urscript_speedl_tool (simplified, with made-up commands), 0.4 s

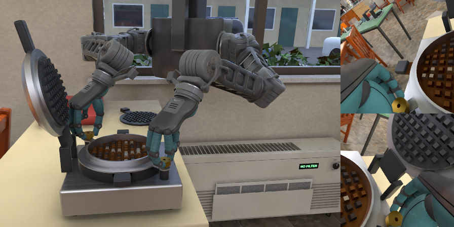R -215 295 771, 0 100 0, -75 0 -66, 22, tips 16 28 124, 24 65 125, 6 64 125, -10 40 61. L -7 293 615, 1 100 0, 63 0 78, 22, tips 15 -29 124, 24 -65 125, 6 -65 125, -10 -40 61. Base. Camera 1261, 1 29 96, 100 -2 0

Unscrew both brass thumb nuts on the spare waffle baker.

right: speedl(in_tool([0.001, -0.002, 0.000, 0.00, -0.01, -1.78]), a=5)
right: rq_move(238)
right: set_thumb([-0.001, 0.009, -0.004])
right: set_index([0.000, -0.007, -0.001])
right: set_middle([-0.001, -0.003, -0.001])
right: set_ring([0.000, 0.003, -0.007])
left: speedl(in_tool([0.000, 0.001, 0.003, -0.01, 0.01, -1.78]), a=5)
left: rq_move(237)
left: set_thumb([0.000, 0.000, 0.000])
left: set_index([0.000, 0.000, 0.000])
left: set_middle([0.000, 0.000, 0.000])
left: set_ring([0.000, -0.001, -0.004])
set_base([0.000, 0.000, 0.000])
